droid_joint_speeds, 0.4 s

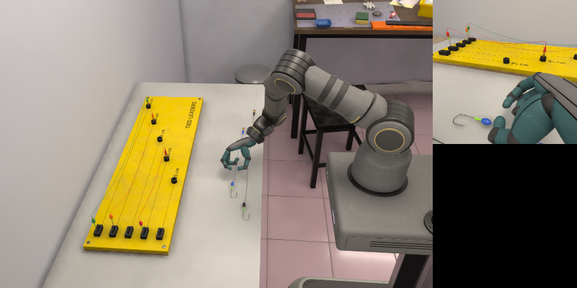R joints 14 61 -33 107 -76 -78 85, 440 -127 36, 6 69 -72, 100 -8 0, 7, tips 14 25 90, 15 54 92, 6 36 62. Torso joints 590. Base. Camera 364 853 935, 10 -77 -63, -99 -10 -4

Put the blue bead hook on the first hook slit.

[0.01, 0.04, 0.03, -0.01, 0.03, 0.02, -0.04, 0.91, 0.000, 0.000, 0.000, 0.000, 0.000, 0.000, 0.000, 0.000, 0.000, 0.000, 0.000, 0.000, 0.000]
